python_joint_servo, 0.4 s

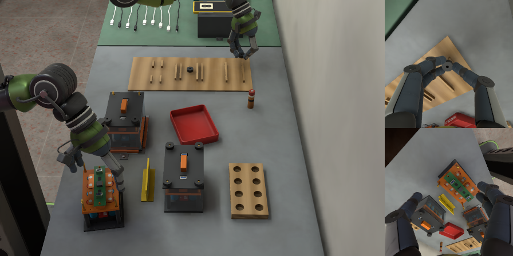R joints -7 -28 138 -18 -74 -153, 339 -220 173, 0 0 -100, -94 34 0, 106, tips 0 -62 145, 12 61 146, -12 61 147. L joints 33 26 59 38 -70 106, 590 476 51, 0 0 -100, 84 -54 0, 11, tips 0 14 144, 12 -14 146, -12 -14 146. Torso joints 783. Base. Camera 685 -898 1004, -14 71 -69, 98 19 0
right.servo_j([-0.126, -0.492, 2.405, -0.312, -1.283, -2.674])
right.gripper.move(0.106)
right.move_thumb(0.000, -0.062, 0.145)
right.move_index(0.012, 0.061, 0.146)
right.move_middle(-0.012, 0.061, 0.147)
left.servo_j([0.577, 0.447, 1.036, 0.669, -1.227, 1.845])
left.gripper.move(0.011)
left.move_thumb(0.000, 0.014, 0.144)
left.move_index(0.012, -0.014, 0.146)
left.move_middle(-0.012, -0.014, 0.146)
torso.move(0.783)
base.move(0.000, 0.000, 0.000)

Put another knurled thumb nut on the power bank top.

right.move_index(0.012, 0.060, 0.147)
left.servo_j([0.526, 0.147, 1.551, 0.678, -1.534, 1.807])
left.gripper.move(0.000)
left.move_thumb(0.000, 0.002, 0.139)
left.move_index(0.012, -0.002, 0.141)
left.move_middle(-0.012, -0.004, 0.142)
